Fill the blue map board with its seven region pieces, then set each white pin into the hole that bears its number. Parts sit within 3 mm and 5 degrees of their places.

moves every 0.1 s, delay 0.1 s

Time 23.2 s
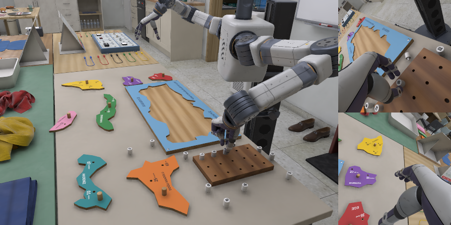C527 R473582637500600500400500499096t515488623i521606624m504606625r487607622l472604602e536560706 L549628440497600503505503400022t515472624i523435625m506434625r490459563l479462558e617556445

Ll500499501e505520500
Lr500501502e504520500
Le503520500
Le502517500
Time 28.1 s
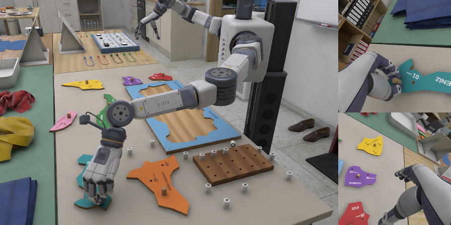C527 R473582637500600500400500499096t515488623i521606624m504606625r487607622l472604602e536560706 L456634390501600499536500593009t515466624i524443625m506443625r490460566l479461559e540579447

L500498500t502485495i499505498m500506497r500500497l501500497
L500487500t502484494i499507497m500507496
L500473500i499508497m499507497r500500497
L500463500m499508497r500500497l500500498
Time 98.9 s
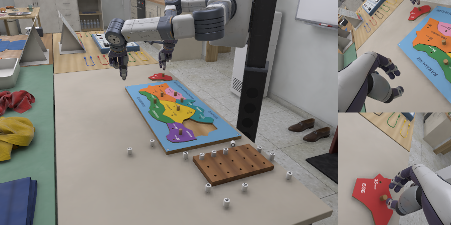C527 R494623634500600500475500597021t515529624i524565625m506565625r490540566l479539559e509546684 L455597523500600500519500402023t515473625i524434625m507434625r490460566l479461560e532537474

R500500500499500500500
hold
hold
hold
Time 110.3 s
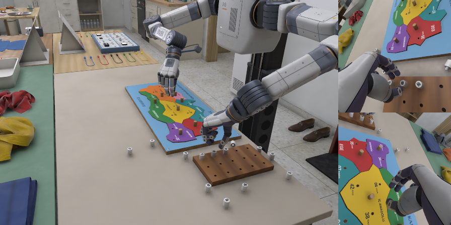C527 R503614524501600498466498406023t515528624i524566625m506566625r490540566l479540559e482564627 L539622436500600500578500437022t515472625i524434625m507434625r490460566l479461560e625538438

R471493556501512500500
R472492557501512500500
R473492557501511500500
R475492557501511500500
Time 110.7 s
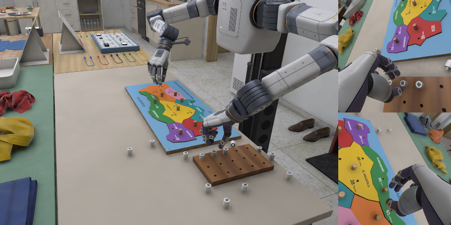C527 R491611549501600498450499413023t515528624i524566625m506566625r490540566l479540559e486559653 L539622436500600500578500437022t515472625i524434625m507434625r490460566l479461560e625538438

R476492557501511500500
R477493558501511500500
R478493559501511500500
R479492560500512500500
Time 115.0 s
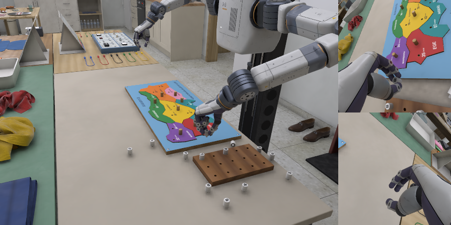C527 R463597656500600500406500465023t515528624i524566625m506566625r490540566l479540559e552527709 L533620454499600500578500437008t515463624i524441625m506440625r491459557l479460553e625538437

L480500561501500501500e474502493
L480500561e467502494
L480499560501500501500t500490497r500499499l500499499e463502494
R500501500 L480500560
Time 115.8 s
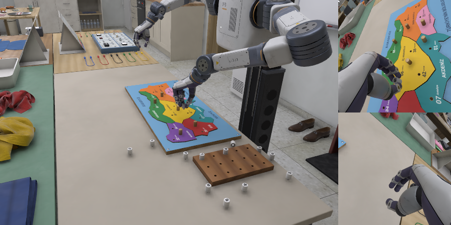C527 R463597656500600500406500465023t515528624i524566625m506566625r490540566l479540559e552527709 L517620506498600501577502436008t515464624i524441625m506441625r490458556l478458551e594543435

L480500559e443521517
L480500559
L479499560500500501500
L480499559501500501500
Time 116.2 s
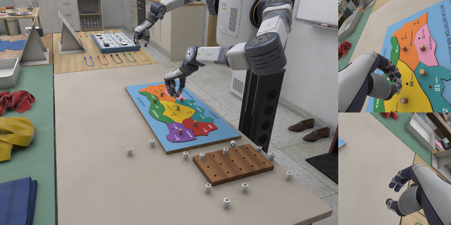C527 R463597656500600500406500465023t515528624i524566625m506566625r490540566l479540559e552527709 L508620532498600502577503437008t515464624i524441625m506441625r490458556l478458551e569552443

L481500560501500501500e449521539
L480500560e452518542
L480499560500500502500e456517547
L480500560e460514550
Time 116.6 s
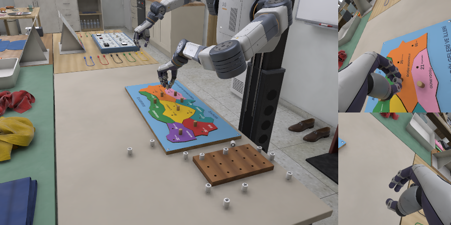C527 R463597656500600500406500465023t515528624i524566625m506566625r490540566l479540559e552527709 L500620558497600503577504437008t515464624i524441625m506441625r490458556l478458551e547561459

R500500500 L480500559501500501500e465511552
L482502554e472510549
L485506546e480510543
L491514529e491511528
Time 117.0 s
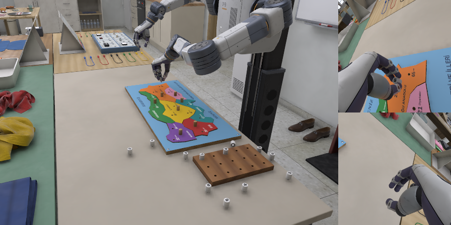C527 R463597656500600500406500465023t515528624i524566625m506566625r490540566l479540559e552527709 L492621583496600503577505437008t515464624i524441625m506441625r490458556l478458551e532566482

L496519511e500512512
L499514500e503509502
L500505498e502503499
Le501500499
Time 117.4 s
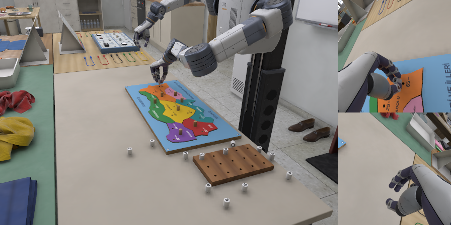C527 R463597656500600500406500465023t515528624i524566625m506566625r490540566l479540559e552527709 L491626588496600503577506437008t515464624i524441625m506441625r490458556l478458551e530570490

L501500500500500501500
L500500500
hold
hold
L500500500
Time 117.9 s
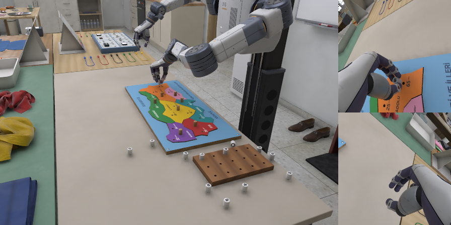C527 R463597656500600500406500465023t515528624i524566625m506566625r490540566l479540559e552527709 L491626588495600503577506437008t515464624i524441625m506441625r490458556l478458551e530571490

L500502501
L500505502
L501507501500500501500m500506497r500499500
L501506500
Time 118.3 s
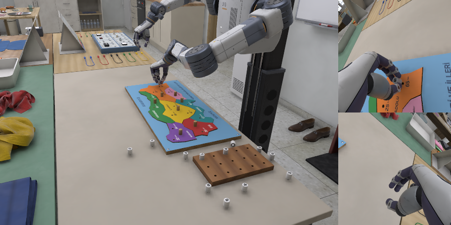C527 R463597656500600500406500465023t515528624i524566625m506566625r490540566l479540559e552527709 L491628589494600503577506437008t515464624i524441625m506441625r490458556l478458551e530571490

L500507500
L500508500
L500507500
hold
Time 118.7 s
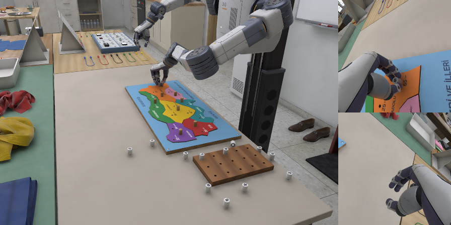C527 R463597656500600500406500465023t515528624i524566625m506566625r490540566l479540559e552527709 L491631589494600504577507437008t515464624i524441625m506441625r490457556l478458551e531573490

hold
hold
L500499500t500495498i499502499m500503498
Lt501500500i500501500m500501500
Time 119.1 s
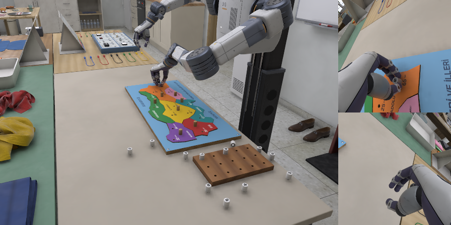C527 R463597656500600500406500465023t515528624i524566625m506566625r490540566l479540559e552527709 L491631588494600503577507437008t515464624i524441625m506441625r490457556l478458551e531574490

L500499500t500502500i500498500m500498500
L500498500t500504500i500496500m500496500
L500494500t500506500i500494500m500494500r500501502l500501501
L500490500t500506500i500494500m500494500r500500504l500500503
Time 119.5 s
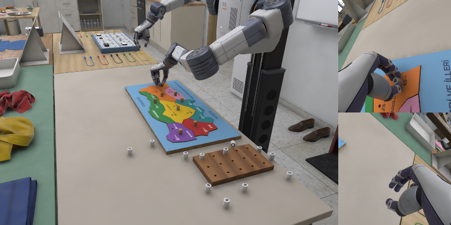C527 R463597656500600500406500465023t515528624i524566625m506566625r490540566l479540559e552527709 L491630589494600504577507437014t515467624i524439625m506438625r490457556l478458551e531574490

L500493500i500497500m500497500r500501504l500501503
L500497500m500499500r500503504l501502506
Lr500503504
Lr500502504l500500503
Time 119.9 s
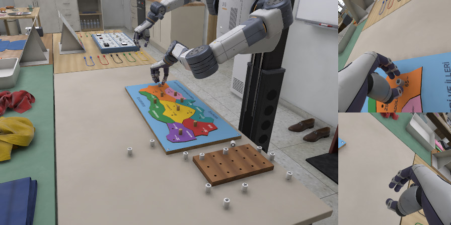C527 R463597656500600500406500465023t515528624i524566625m506566625r490540566l479540559e552527709 L491628588494600503577507437023t515472624i524434625m506434625r490459561l478460556e531572490

L500498499t500499500i500499500m500499500r500500504l500500503
L500488495t500495499i500501500m500501500r500499502l500500501e497489495
L500478487t500500501i500498500m500499500r500499502l501501502
L500483466500500499500t500496499i500501500m500502500r500499500l500501500
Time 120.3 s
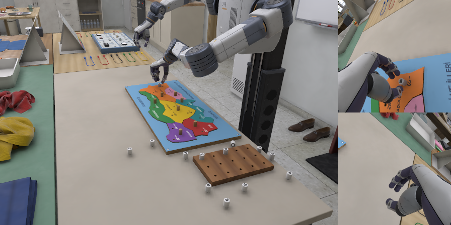C527 R463597656500600500406500465023t515528624i524566625m506566625r490540566l479540559e552527709 L491624587494600503577507437021t515470624i524434625m506434625r490460565l478460559e530570489

L500493445t501493498i499503499m500504499r500500498l500500498
L499499436499500499500t500498499i500500501m500501500r499500500l500500499e526484449
L500501435499500499500t500504501i500500501r500500501l500500501e529481452
L500501435m500498501e532479455
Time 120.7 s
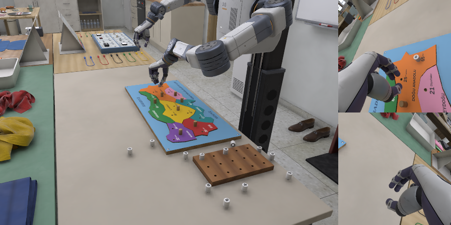C527 R463597655500600500406500465023t515528624i524566625m506566625r490540566l479540559e552527709 L490621564494600503577506437016t516466623i523435625m506436624r490460565l478461558e537564472

L499500435500500498500r500500501
L499500435
L499500435499500499500
L500500434499500499500
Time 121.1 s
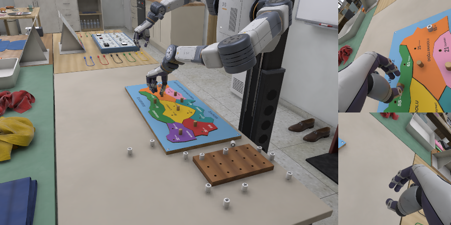C527 R463597656500600500406500465023t515528624i524566625m506566625r490540566l479540559e552527709 L489621536496600503577505437022t515472624i524435626m506434625r490460566l478461560e551555453

L500500435
L499500436499500499500e529478482
L499500435499500499500e529483485
L499500435e528491488
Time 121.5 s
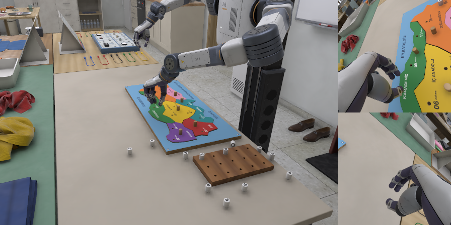C527 R463597656500600500406500465023t515528624i524566625m506566625r490540566l479540559e552527709 L489621508497600501577503437022t515472624i524435626m506434625r490460566l478461560e566546443

L500501435500500499500
L499500435499500499500
L500500436499500498500
L500501436
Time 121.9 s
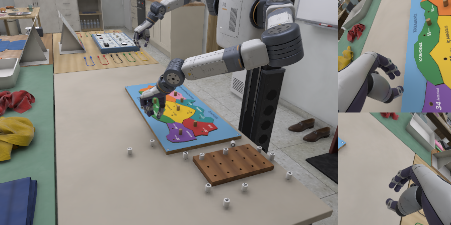C527 R463597656500600500406500465023t515528624i524566625m506566625r490540566l479540559e552527709 L488621479498600501578502437022t515472624i524435626m506434625r490460566l478461560e577545438

L499502440e507504499
L500507456
L500511473
L500509489
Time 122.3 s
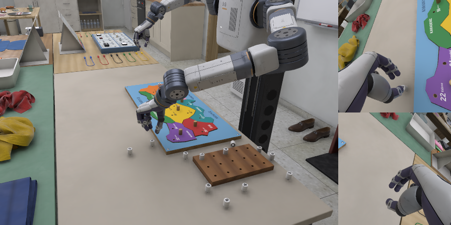C527 R463597656500600500406500465023t515528624i524566625m506566625r490540566l479540559e552527709 L488623457499600501578501437022t515472624i524435626m506434625r490460566l478461560e581547437

L499503497
hold
hold
hold
hold
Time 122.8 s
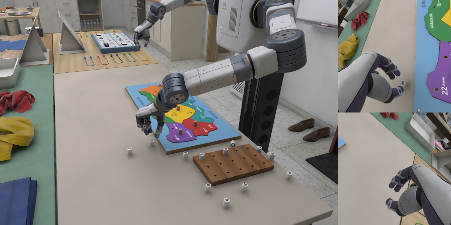C527 R463597656500600500406500465023t515528624i524566625m506566625r490540566l479540559e552527709 L488625455500600501578501437022t515472624i524435626m506434625r490460566l478461560e581548438

L500510501499500499500
L500519501t500494500i500506500m500505500
L500522501
L500518500500501500500i500506500m500505500
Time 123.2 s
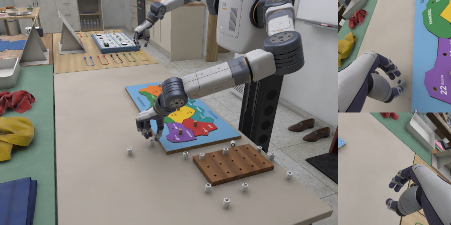C527 R463597656500600500406500465023t515528624i524566625m506566625r490540566l479540559e552527709 L488630456500600500578499437018t515469625i524437626m506437625r490460566l478461560e580550438

L500510500t500499500i500502500m500501500
L500504501t500495498i500504499m500502499r500500499l501500499
Lt501490497i499505498m500504498r500500497l501500497
Lt501488496i499507498m500506498
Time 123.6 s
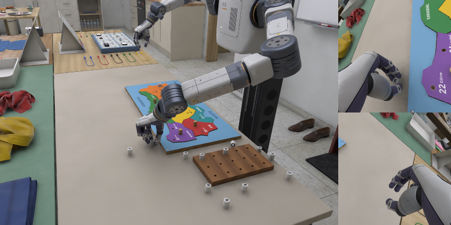C527 R463597656500600500406500465023t515528624i524566625m506566625r490540566l479540559e552527709 L487634456500600500577500436010t515465624i524441626m506440625r490460566l479461560e578553439

Lr500500497
Li499506498r500500497l501500497
L500498499
L500487499r500500497
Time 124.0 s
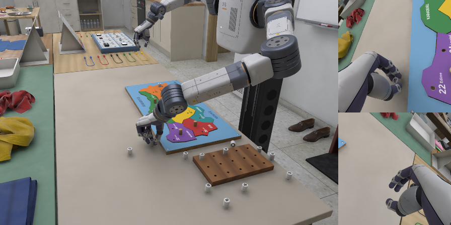C527 R463597656500600500406500465023t515528624i524566625m506566625r490540566l479540559e552527709 L487634456500600500577499436008t515464624i524442625m506440625r490460562l479461556e578553439

L501475501r500500497l500500498
L508468508e513480493
L517470517500502500500r500499497l500499498
L528480529500504500500
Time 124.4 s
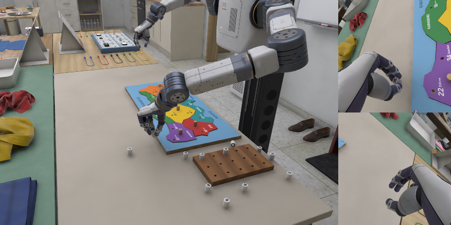C527 R463597656500600500406500465023t515528624i524566625m506566625r490540566l479540559e552527709 L490623458500600499577500436008t515464624i524442625m506440625r490460559l479461553e582548437

L537493538500505499500
L541500541501505500500m499506497r500499499l500499499
L541501541501505500500e525494498
L542501543501506499500
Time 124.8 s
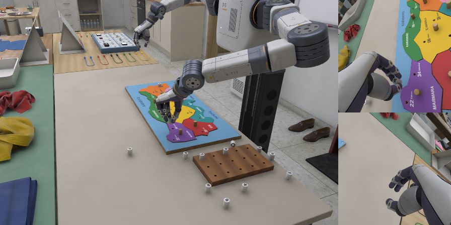C527 R463597656500600500406500465023t515528624i524566625m506566625r490540566l479540559e552527709 L506620473500600499572500431008t515464624i524442625m506441625r490459557l479459552e593544435

L541499543500506500500m500505498r499499499l500499499
L541501542500505500500
L539501540501505500500
L536503536501505499500
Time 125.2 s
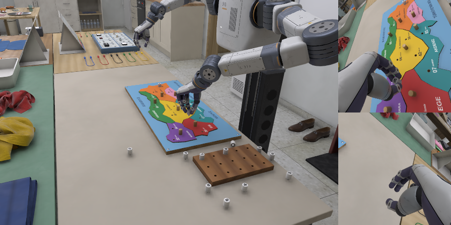C527 R463597656500600500406500465023t515528624i524566625m506566625r490540566l479540559e552527709 L524620491500600499566500425008t515464624i524442625m506441625r490458556l478458551e603542434

L530507531500504499500
L517514519
L506518507501501500500
L501513501
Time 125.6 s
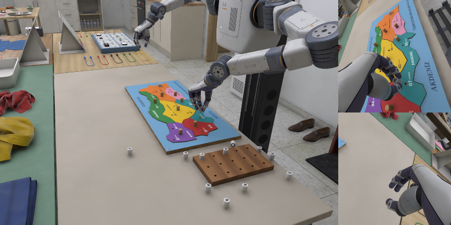C527 R463597656500600500406500465023t515528624i524566625m506566625r490540566l479540559e552527709 L535624502500600499563499422008t515464624i524442625m506441625r490458556l478458551e607544435

L500505500
hold
hold
L500504499502500500500
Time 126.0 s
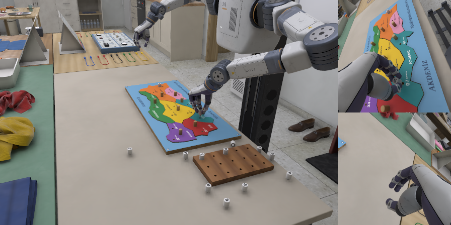C527 R463597656500600500406500465023t515528624i524566625m506566625r490540566l479540559e552527709 L535627502500600500563500422008t515464624i524442625m506441625r490458556l478458551e606545435

L500508499504500500500e497499500
L500510499
L500510500
L500507500
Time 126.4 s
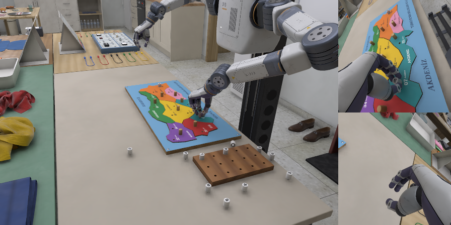C527 R463597656500600500406500465023t515528624i524566625m506566625r490540566l479540559e552527709 L535630502500600504563503422008t515464624i524442625m506441625r490458556l478458551e605545435

hold
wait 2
Lt500495499i499503499m500503499
L500499500t501500500i500501500m500501500
L500498500t500502500i500498500m500498500
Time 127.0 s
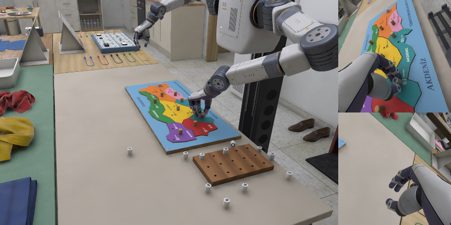C527 R463597656500600500406500465023t515528624i524566625m506566625r490540566l479540559e552527709 L535631502500600503563503422008t515464624i524442625m506441625r490458556l478458551e604546435

L500497500t500504500i500496500m500496500
L500494500t500505500i500492500m500494500r500501502l500501501
L500491500t499506500m500494500r501503503l501503503
L500493500t500503500i500496500m500497500r500501506l500501504
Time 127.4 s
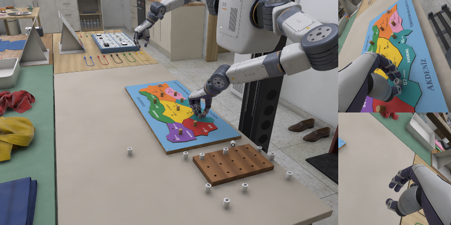C527 R463597656500600500406500465023t515528624i524566625m506566625r490540566l479540559e552527709 L535630502500600503563503422016t515468624i524438625m506437625r490458556l478458551e605545435

Lt500502500l500501503
Lr500500503l500499504
Lr500500502l501501504
L500498499m500499500r500500504l501501504
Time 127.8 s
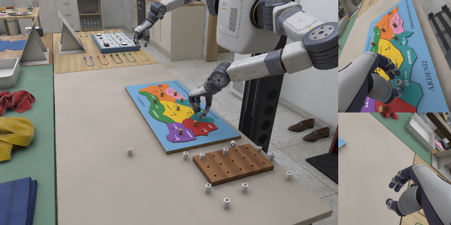C527 R463597656500600500406500465023t515528624i524566625m506566625r490540566l479540559e552527709 L535628502500600503563503422023t515472624i524434625m506434625r490460562l478460555e606544435

L501488495500498500500t500495499i499503499m500501499r500500503l501501502
L504479487500494500500t500501500i499500500m500499500r500500503l500500501
L509484467500487500500t500497500i500502500m500501500r500500501
L514494449499480500500t500494499i500503500m500503500r500499498l500499498
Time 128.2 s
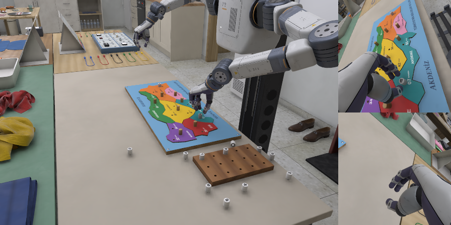C527 R463597656500600500406500465023t515528624i524566625m506566625r490540566l479540559e552527709 L535623499500600503566503425020t515470624i523436625m506434624r490460565l479461559e610542435

L516500439499477500500t501489498i500505499m500505499r500500497
L516500437499476499500t500503501i500498500m501500501r500500501l500500501
L515500439499476499500r500500502l500500501
L515500439499476499500r500500502
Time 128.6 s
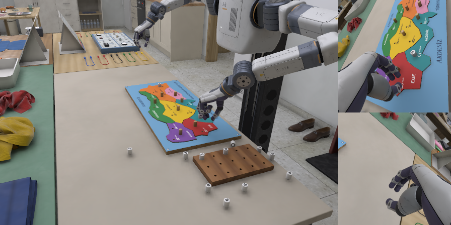C527 R463597656500600500406500465023t515528624i524566625m506566625r490540566l479540559e552527709 L541621475499600502586502449011t516464623i523439625m506437624r490460564l479460558e631537439

Re499500500 L516501439499476499500m500499500l501500501e526495513
L515501441499477500500e521497512
L512502453499482500500e513498507
L509503467499488499500
